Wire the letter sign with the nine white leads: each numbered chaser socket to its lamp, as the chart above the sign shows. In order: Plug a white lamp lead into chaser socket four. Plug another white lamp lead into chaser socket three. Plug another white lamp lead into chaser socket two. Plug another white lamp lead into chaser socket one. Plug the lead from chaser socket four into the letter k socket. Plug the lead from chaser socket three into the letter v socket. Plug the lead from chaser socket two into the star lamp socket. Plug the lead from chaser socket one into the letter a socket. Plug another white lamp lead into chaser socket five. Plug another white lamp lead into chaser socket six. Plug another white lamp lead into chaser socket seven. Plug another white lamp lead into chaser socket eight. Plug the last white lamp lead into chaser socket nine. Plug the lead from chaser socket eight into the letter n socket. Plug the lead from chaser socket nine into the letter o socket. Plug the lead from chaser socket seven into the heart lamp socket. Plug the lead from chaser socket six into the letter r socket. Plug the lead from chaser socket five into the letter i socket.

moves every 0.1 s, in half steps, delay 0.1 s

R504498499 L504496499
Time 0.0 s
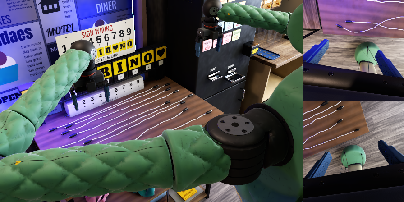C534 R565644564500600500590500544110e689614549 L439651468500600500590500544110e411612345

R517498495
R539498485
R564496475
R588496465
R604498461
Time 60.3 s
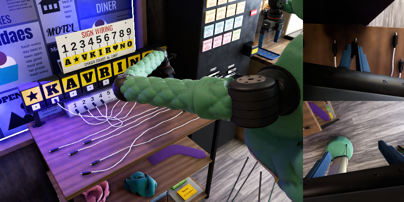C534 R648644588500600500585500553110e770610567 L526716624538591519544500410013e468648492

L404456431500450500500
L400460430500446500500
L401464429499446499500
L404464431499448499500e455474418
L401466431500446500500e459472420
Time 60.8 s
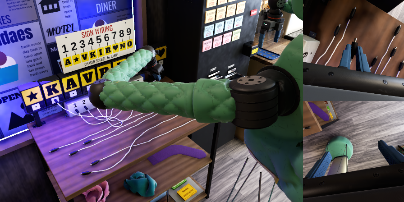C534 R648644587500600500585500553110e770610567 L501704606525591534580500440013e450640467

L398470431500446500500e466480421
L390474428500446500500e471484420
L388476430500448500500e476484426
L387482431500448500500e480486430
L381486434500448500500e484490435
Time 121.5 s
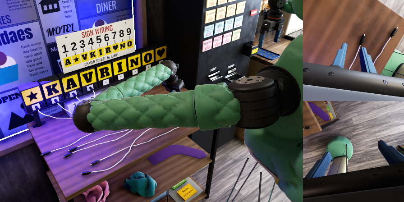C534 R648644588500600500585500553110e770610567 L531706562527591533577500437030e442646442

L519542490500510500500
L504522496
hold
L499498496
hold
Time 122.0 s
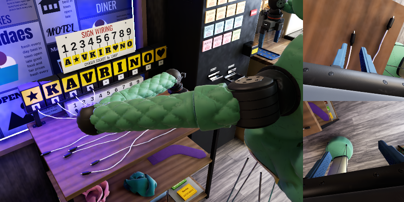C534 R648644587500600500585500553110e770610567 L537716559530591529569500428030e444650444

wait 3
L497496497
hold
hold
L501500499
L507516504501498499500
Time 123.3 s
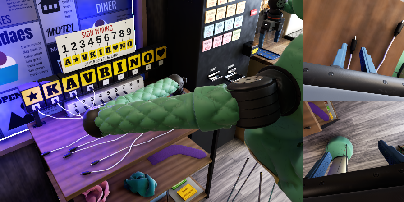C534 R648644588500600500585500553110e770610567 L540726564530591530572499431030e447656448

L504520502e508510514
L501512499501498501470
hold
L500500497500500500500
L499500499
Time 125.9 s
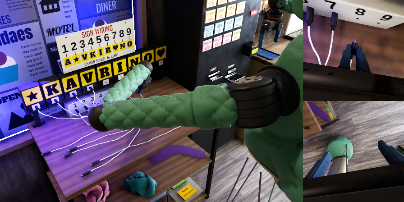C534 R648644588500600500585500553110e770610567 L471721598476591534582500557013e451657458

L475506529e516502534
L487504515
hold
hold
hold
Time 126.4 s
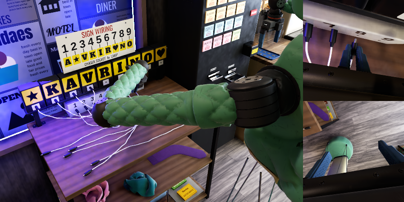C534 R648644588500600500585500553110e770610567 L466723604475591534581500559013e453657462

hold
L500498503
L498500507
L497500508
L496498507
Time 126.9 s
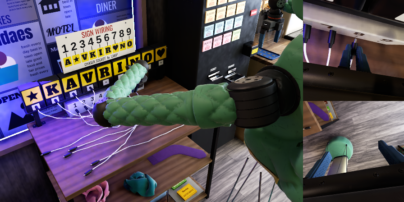C534 R648644588500600500585500553110e770610567 L466724606475591534581500559013e454657463

L494496506
L494496506
L493496507
L491496508
L490496510
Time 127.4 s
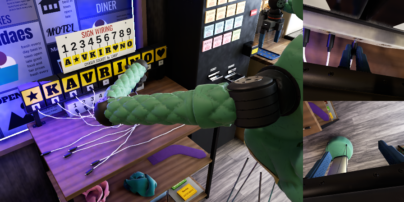C534 R648644587500600500585500553110e770610567 L465724607475591533581500559013e455658465

L488496511
hold
L493496507
hold
hold
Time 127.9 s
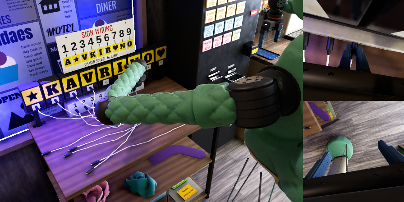C534 R648644587500600500585500553110e770610567 L464724608475591533581500559013e455657466

L499496499
L502496496
L503496494
hold
hold
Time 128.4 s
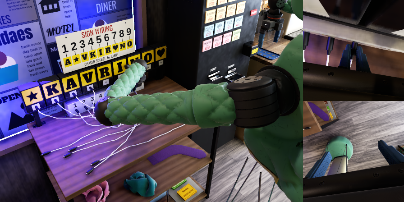C534 R647644588500600500585500553110e770610567 L464724608474590534581500559013e455658466

L502494496
L502494496500500500500
hold
hold
L502494496500500500517
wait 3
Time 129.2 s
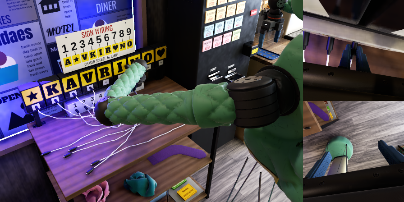C534 R648644588500600500585500553110e770610567 L464724608474590534580501559016e455658466

hold
L497500497
L500492494
L509472486
L523452472501504499500
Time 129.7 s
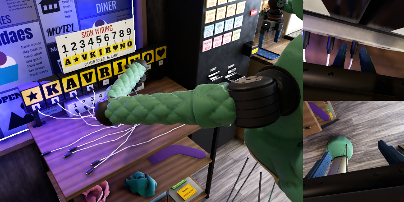C534 R648644588500600500585500553110e770610567 L464723608474591534580501559030e455658465

L549444453500512497500
L575444439499524499500e478482466
L595452440500538500500e481482468
L607458444500550500500e485486473
L611462449500554500500e489488480
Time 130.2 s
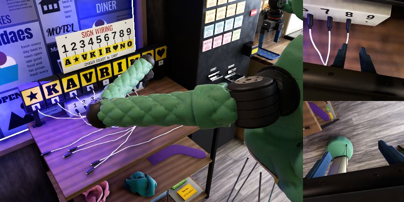C534 R648644587500600500585500553110e770610567 L480710596481590538589500545030e449653456

L609464449499552499500e492490486
L607466447499552499500e493490490
L609470446499554499500e494492494
L613474444499556499500e499494501
L614478446500554500500e501496507
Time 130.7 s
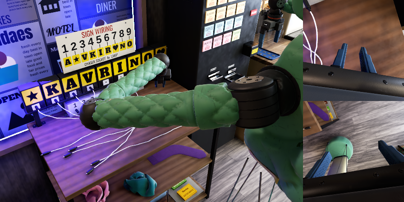C534 R648644588500600500585500553110e770610567 L509701582501591542600500497030e445649449

L613484444501554499500e504498513
L614494443499554499500
L613504444499554499500
L613514447499554499500
L613524444499554499500
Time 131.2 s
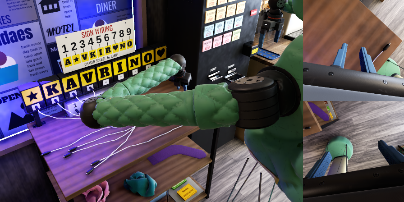C534 R648644588500600500585500553110e770611567 L539699568521591537586501450030e446649452

L604534447501552499500e520520536
L599548450501548499500
L577554459499538499500
L543550475499520499500
L514538489500508500500
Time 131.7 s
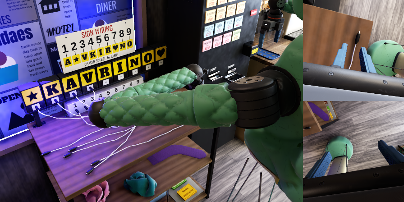C534 R648644588500600500585500553110e770611567 L566710555535591524556500417030e451656460

L503518494
L500504497
hold
hold
L507514502
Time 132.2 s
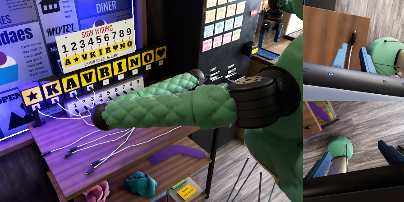C534 R648644587500600500585500553110e770611567 L568715554536591522553500415030e452659460

L515532507
L522548512
L521550513
L520544509
L513534505
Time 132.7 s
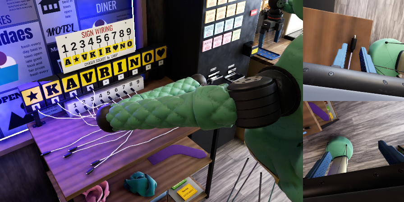C534 R648644588500600500585500553110e770611567 L572725556536591522553500415030e457665463

L504522502
L501512499501500499470
hold
L500500497500500500500
hold
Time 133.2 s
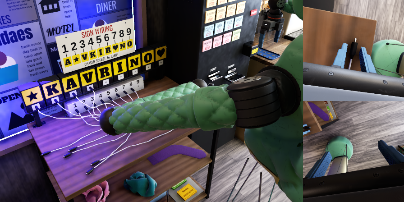C534 R648644587500600500585500553110e770611567 L574731557536590523553500415020e459668463

hold
hold
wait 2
L500472497e497482511
L494446500500496500500
L466432516500482500500
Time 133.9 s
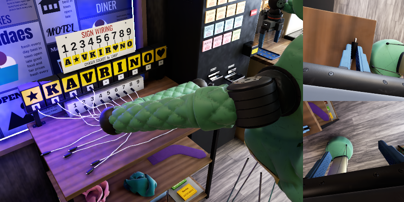C534 R648644588500600500585500553110e770611567 L574729557536591522553500415012e458667464

L434438533500464500500
L414456541500452500500
L403474546500446500500
L401484550500444500500e490496481
L400486549501442501500e493496487
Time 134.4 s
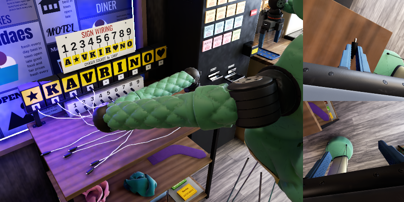C534 R648644587500600500585500553110e770610567 L556716567526591533579499438012e453661459

L397488549501442501500e496498493
L393492550501442501500e499502496
L391494551501444501500e503504503
L391498551501444501500e507504510
L384504556500442500500e510508516
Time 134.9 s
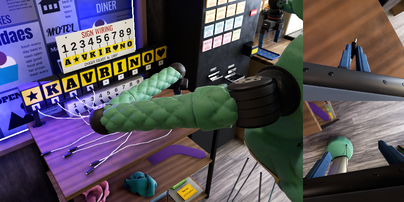C534 R648644588500600500585500553110e770610567 L528714581506591542599500487012e451660455

L384508556500442500500e512508524
L381516555501442501500e516510531
L379518558501444501500e522512537
L390520556500452503500e525510543
L406518552500460503500e526508547
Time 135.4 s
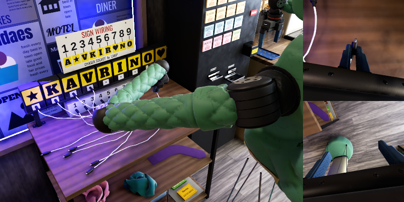C534 R648644588500600500585500553110e770610567 L496718597484591539592499540012e454662460

L430514545501474501500e524506546
L453510537501488501500
L467508535501494501500
L475506529
L484502518
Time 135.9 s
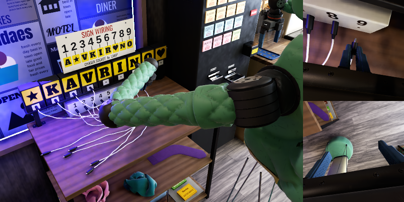C534 R648644588500600500585500553110e770610567 L479723609475591534581500559012e459663469

hold
hold
hold
hold
L500498500
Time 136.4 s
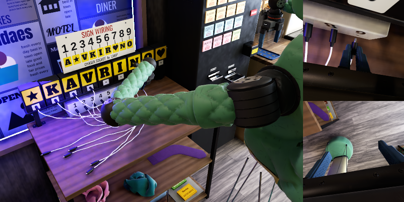C534 R648644587500600500585500553110e770610567 L477723612475591534581500559012e460663470

L498500504
L496502507
L496500507
L496498507
L493496507
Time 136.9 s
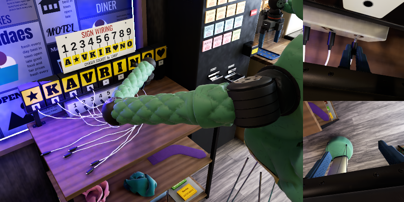C534 R648644588500600500585500553110e770610567 L476724614475591534581500559012e461663472

L493498507
L491498508
L490498510
L488498511
L490498510
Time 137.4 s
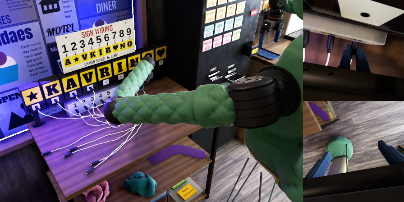C534 R648644587500600500585500553110e770610567 L475724616476591533581500559012e462663473

hold
hold
L497498500
L502498496
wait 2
L502498496
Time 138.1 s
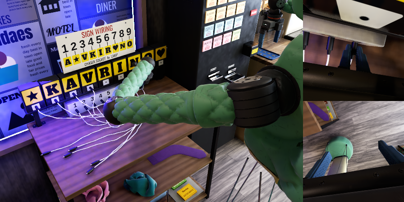C534 R647644588500600500585500553110e770610567 L475724616475591534581500559012e461663473

hold
L502498496500500500518
hold
hold
L500496497
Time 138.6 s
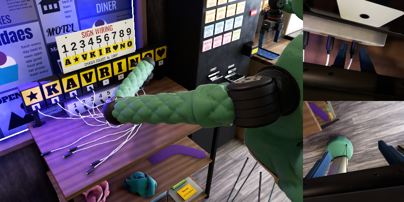C534 R648644588500600500585500553110e770610567 L475724616475590534581500559030e461663473

L502492496
L507474487e498490507
L512454472500498500500e489482494
L511442439500490500500e477484470
L505444404500480500500e467490446
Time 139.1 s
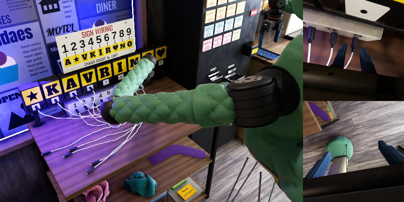C534 R648644588500600500585500553110e770610567 L477718611474590534580500560030e459661471

L486456381499470499500e463496427
L466464369499460499500e464496419
L456470368500454500500e468496417
L458472369500454500500e472496416
L455472366499452499500e474492415
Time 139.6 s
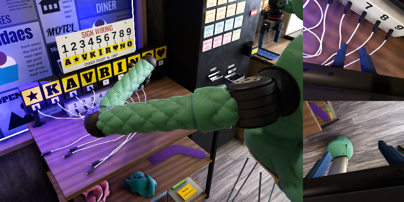C534 R648644587500600500585500553110e770610567 L470707579465590524556500583030e448658449

L455470363499452499500e476490415
L455472363499452499500e479488412
L458474366499452499500e483486413
L456478365497452500500e486484411
L456482362499452501500e489480408
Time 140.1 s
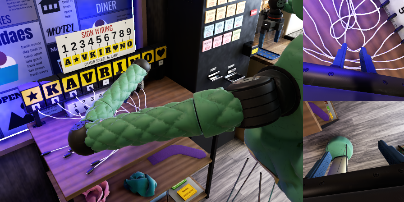C534 R648644587500600500585500553110e770610567 L459700544459591507516499599030e441654423

L456488362500452500500e492478402
L456492365499452499500e495476402
L455500363499452499500e499472401
L456506365497454500500e504468402
L456512362497454500500e508464401
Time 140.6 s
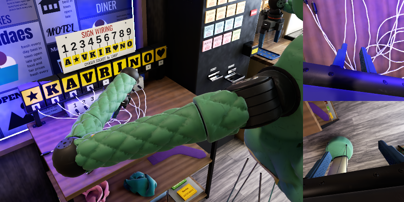C534 R648644587500600500585500553110e770610567 L447699508460591489472499596030e439646394

L459518368500454500500e512462405
L459522365500452500500e515454406
L460524369500454500500e516446413
L463534380499458499500
L468546395499464499500
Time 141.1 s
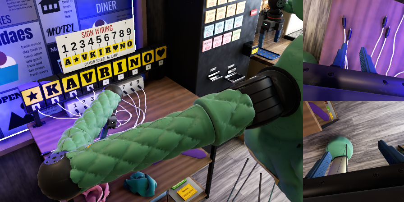C534 R647644587500600500585500553110e770610567 L435705472468591473435500576030e442633366

L482550435500478500500
L494546470500490500500
L500526492
hold
L501496499
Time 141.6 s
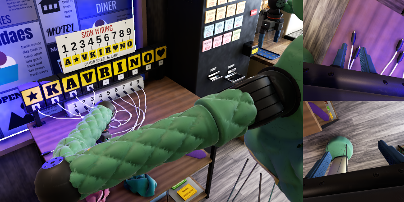C534 R647644587500600500585500553110e770611567 L431716460473591468425500566030e445628357

hold
hold
hold
L501498501
L503498503
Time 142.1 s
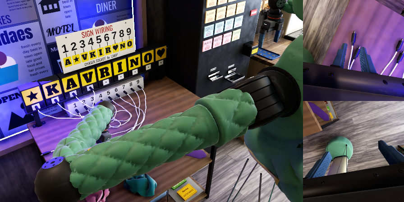C534 R647644587500600500585500553110e770611567 L431716460473591468425500566030e445628357

hold
hold
hold
L496514490500496500500
L488532481500492500500
L482544476500492500500
